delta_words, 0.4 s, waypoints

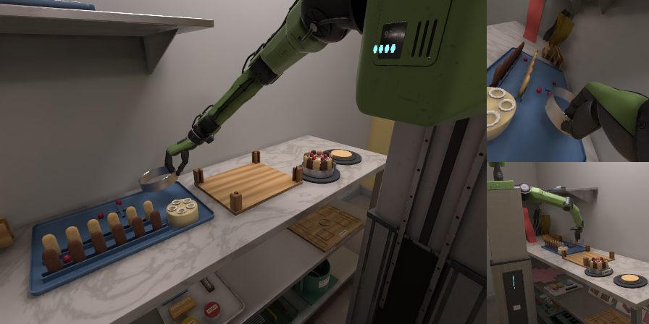R -261 391 835, -19 98 -4, -96 -19 -21, 0, tips 16 41 123, 21 54 126, 4 52 125, -12 58 121. Base. Camera 1323, -1 39 92, 100 3 0

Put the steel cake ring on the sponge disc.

R right 1 up 36 near 1 tipleft 1t504530484i499477489m501490494r500500499 B500500500
